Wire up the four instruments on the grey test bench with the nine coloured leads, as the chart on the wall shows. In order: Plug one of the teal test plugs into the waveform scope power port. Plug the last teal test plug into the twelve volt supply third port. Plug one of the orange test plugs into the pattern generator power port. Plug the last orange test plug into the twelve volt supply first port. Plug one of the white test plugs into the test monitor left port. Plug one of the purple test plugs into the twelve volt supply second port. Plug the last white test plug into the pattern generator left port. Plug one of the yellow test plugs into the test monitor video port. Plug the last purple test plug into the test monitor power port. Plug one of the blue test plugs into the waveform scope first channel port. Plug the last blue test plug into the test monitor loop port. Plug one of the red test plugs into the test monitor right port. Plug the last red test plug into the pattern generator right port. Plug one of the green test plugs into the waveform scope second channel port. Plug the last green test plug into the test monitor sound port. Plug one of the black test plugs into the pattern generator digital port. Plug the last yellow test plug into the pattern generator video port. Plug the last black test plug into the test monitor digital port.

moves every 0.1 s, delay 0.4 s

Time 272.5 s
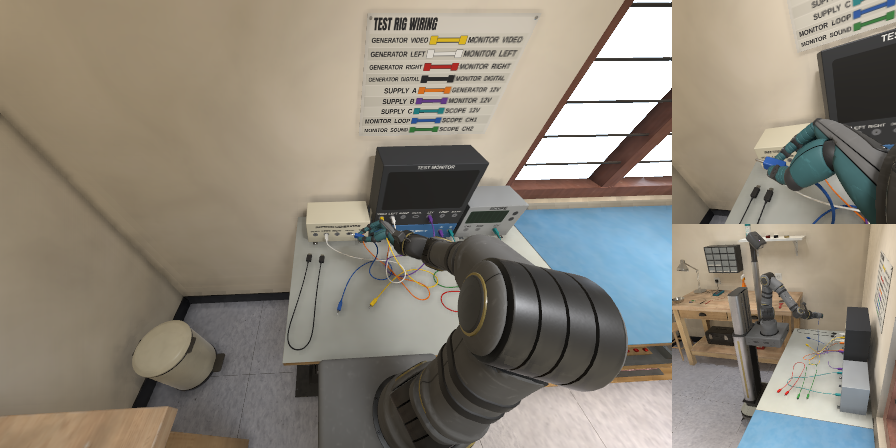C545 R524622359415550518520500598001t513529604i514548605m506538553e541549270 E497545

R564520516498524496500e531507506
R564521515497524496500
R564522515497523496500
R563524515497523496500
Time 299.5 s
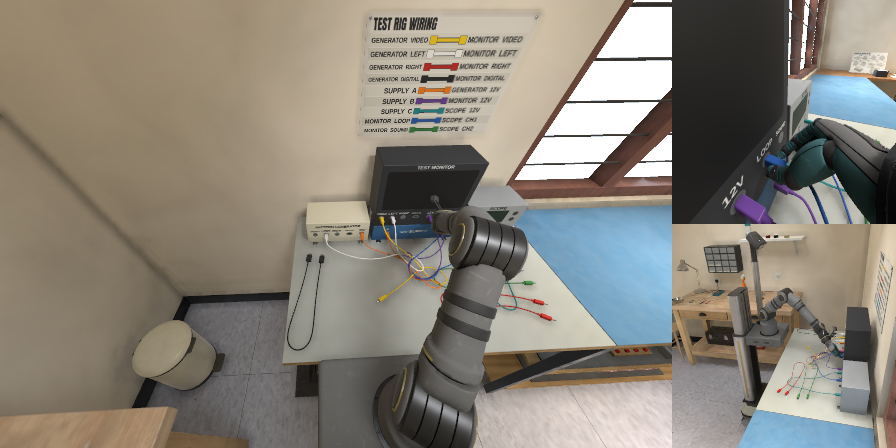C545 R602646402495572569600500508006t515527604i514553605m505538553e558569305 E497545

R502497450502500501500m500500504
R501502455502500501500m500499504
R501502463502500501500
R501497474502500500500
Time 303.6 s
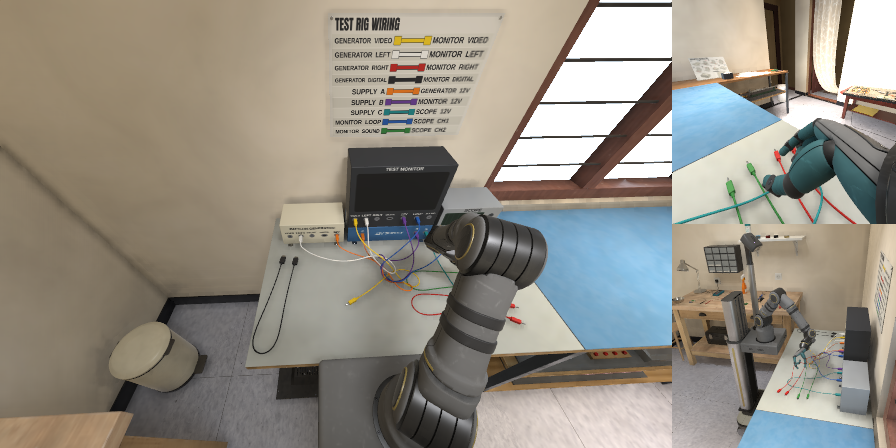C545 R618649346566568531542500409020t513517604i512562605m505536562e557565301 E497545

R516517476500535500500
R517519478500531500500
R517521481500525500500
R516522486500516500500
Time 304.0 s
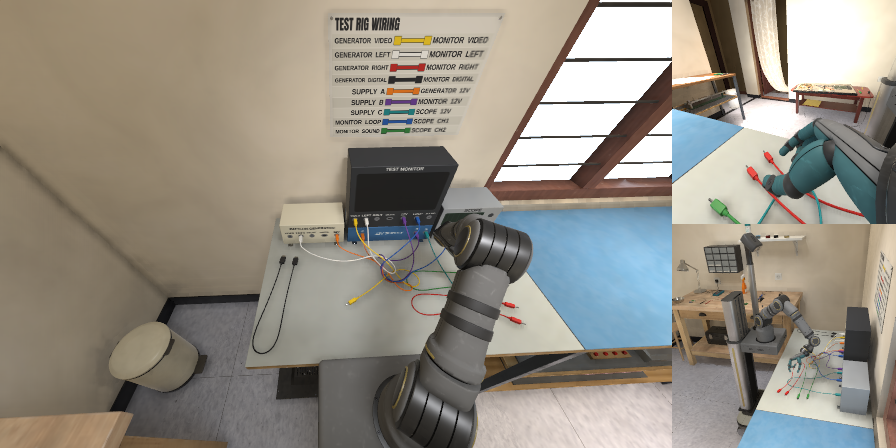C545 R623654336573568499499500400020t513517604i512562605m505536562e564575307 E497545

R513520491
R508513496
hold
hold
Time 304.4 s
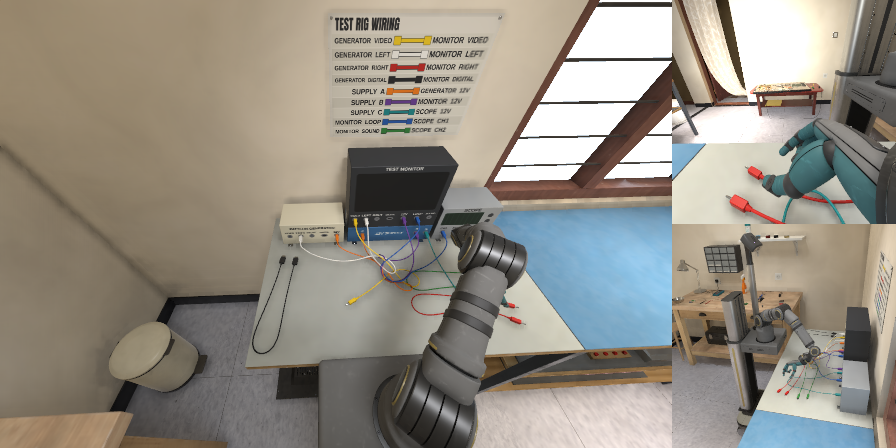C545 R628661328569568476468500405020t513517604i512562605m505536562e571586310 E497545

R500500500
hold
R501501499t500502500i500497500
R508505495500503500500t500506499i501494499
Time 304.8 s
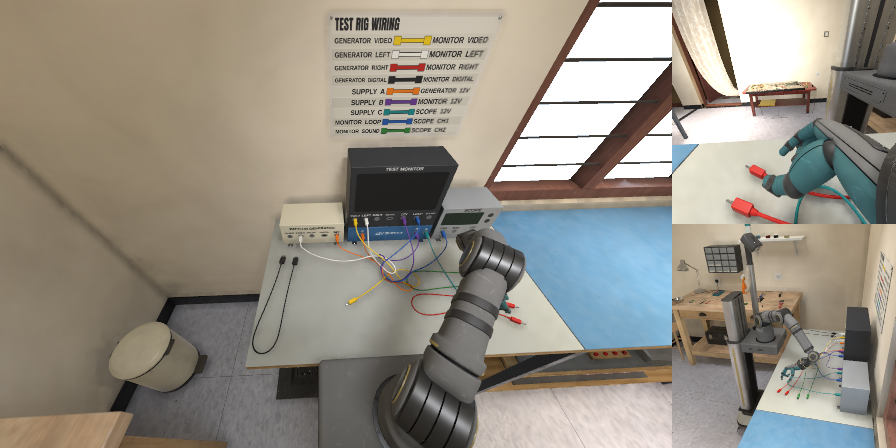C545 R630665327569568475466500406020t513517604i512562605m505536562e572589311 E497545

R515510489500506500500t500502500i500498500
R520514486500508500500t500506499i501494499
R521517485500508501500t501513497i502487497m500500497
R517517488500506501500t500498501i500501501m500500501
R511517492i499506501m500500501
R505516497
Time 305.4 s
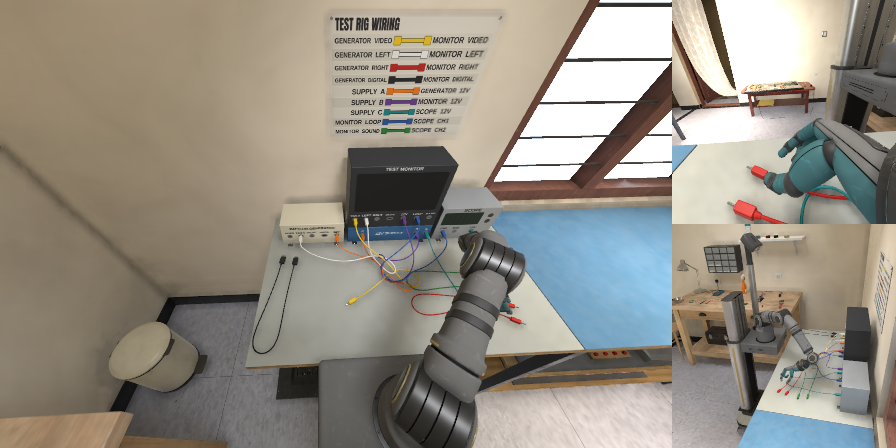C545 R633667325567568472462500408014t513520604i513558605m505536562e575592311 E497545

R502514499501501499500
R500512500t500499500
R500508500
hold
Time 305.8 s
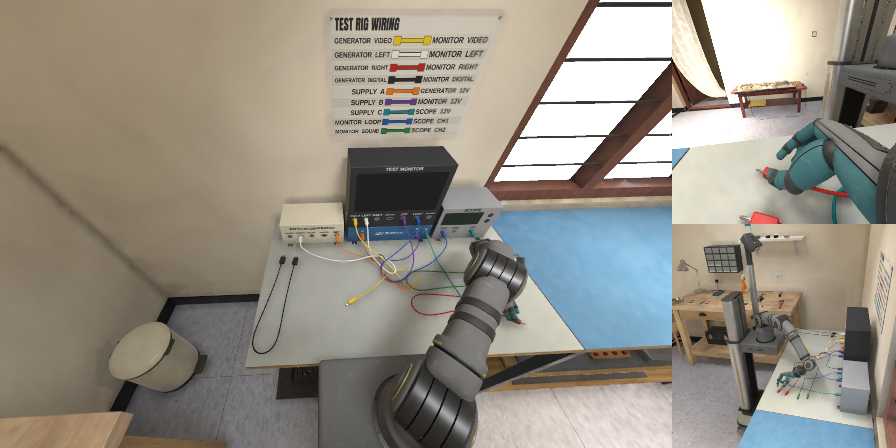C545 R639673321565569467456499410013t513521604i513557605m505536562e579599310 E497545

hold
R500500501
hold
hold
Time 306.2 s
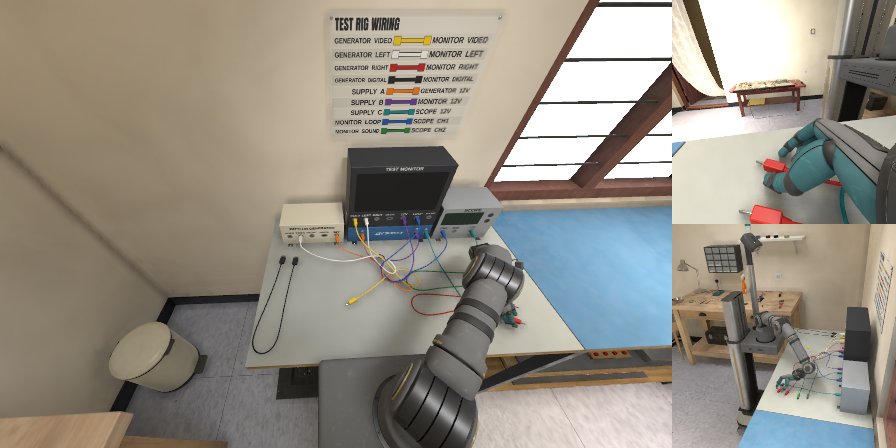C545 R639677321565569467455500411015t513520605i513559605m505537562e579602311 E497545

Rt500504500i500498500
Rt500506500i500496500
hold
Rt500505500i500496500
Rt500505500i500496500
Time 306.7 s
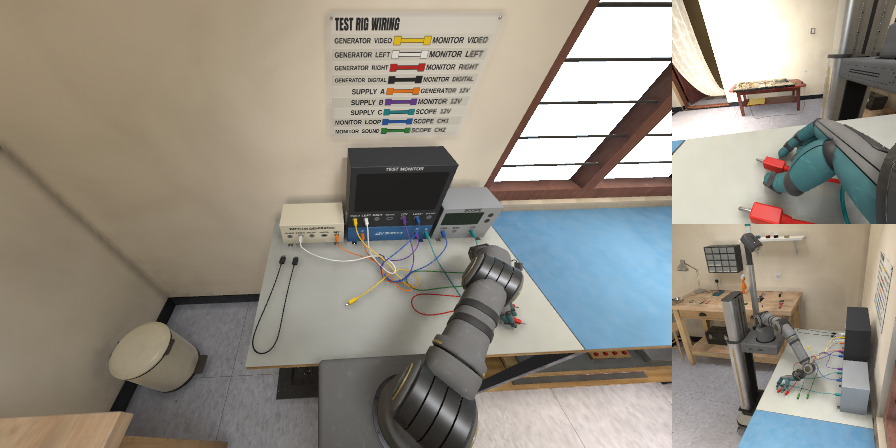C545 R639677321565569468455500411015t513520605i513559605m505537562e579602311 E497545

Rt500505500i500496500
Rt499505500i500496500
Rt499505500i500496500
Rt500502499i500499500
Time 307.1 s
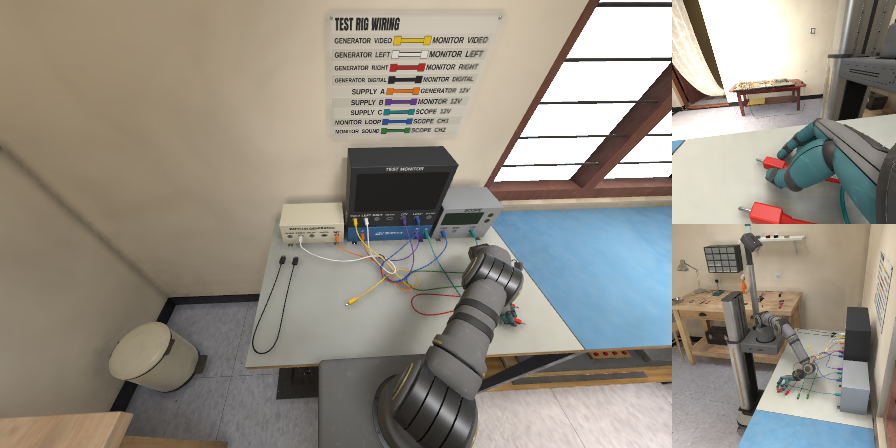C545 R639677321565569468455500411006t513527605i513554605m505537562e579602311 E497545

Rt500508497i501493498m500500499
Rt501515494i502486495m500500497
Rt501513495i502487495
Rt500507497i501492497m500500497
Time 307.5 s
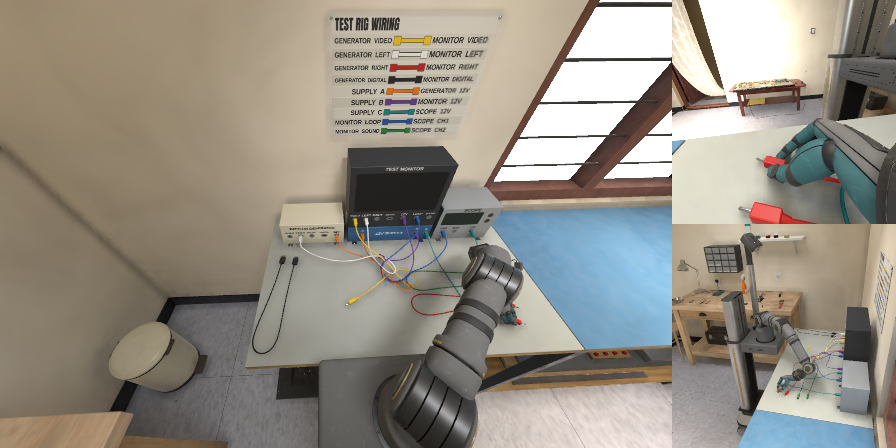C545 R639677321565569468455501411002t513530605i513552606m505537562e579602311 E497545

Rm500500497
R500497500
R499483500500499500500t501508498i501493498m500500497
R495468502500497500500
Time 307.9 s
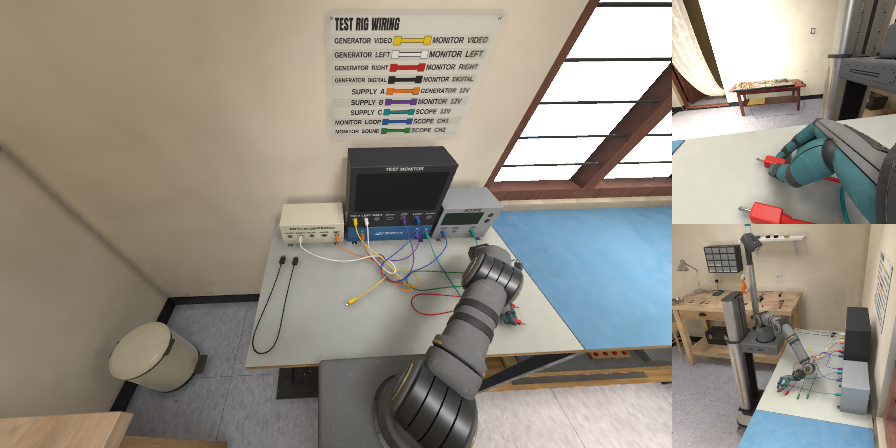C545 R639677321565569468455500411000t513531604i513551605m506537559e579602311 E497545

R481459510500489500500
R466458519499481501500m500500498
R454461525499474501500t501508497i501492497m500500498
R448465528500471501500t501510496i502490496m500500498
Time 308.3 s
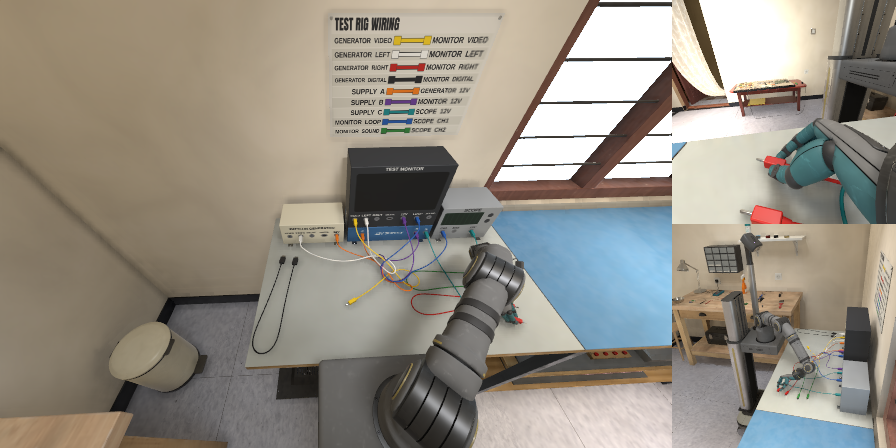C545 R639672321566569468456501410001t513531604i513551605m506537556e578598310 E497545

R445470529500469501500t501512496i502488496m500501498
R444475530500468500500t501514495i502486495
R443481531499467500500t502516494i503485494
R443486533499466501500t502517493i503483493
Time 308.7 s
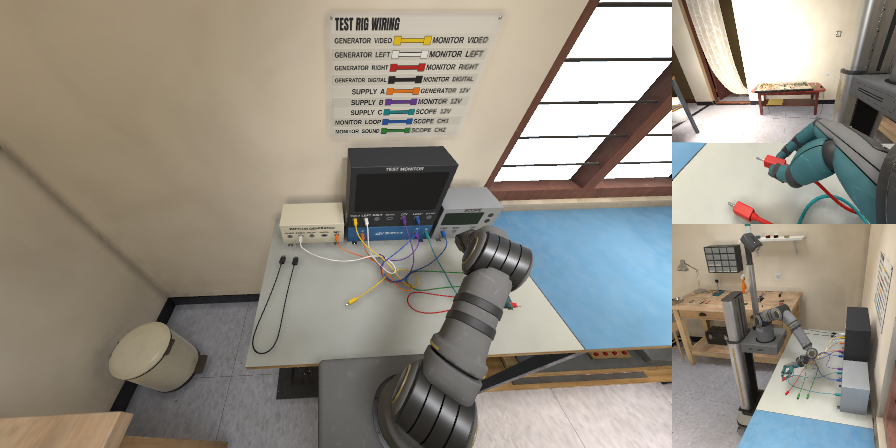C545 R625659329571569487482500402000t513531604i513551605m506537554e568579308 E497545

R443491533499466501500
R442494533500466501500
R442496533500466501500e481488491
R442497534500465501500
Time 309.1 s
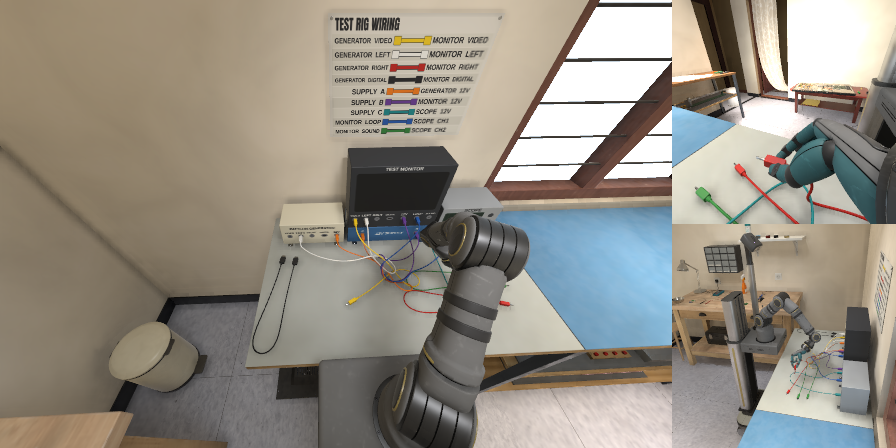C545 R606651341570569516522500402000t513532604i514551605m506538553e555567304 E497545

R443498534499465501500
R443498534499465501500t501511496i502489496
R443496534500465501500t501509497i502490497
R444493535500465500500t501506498i501493498
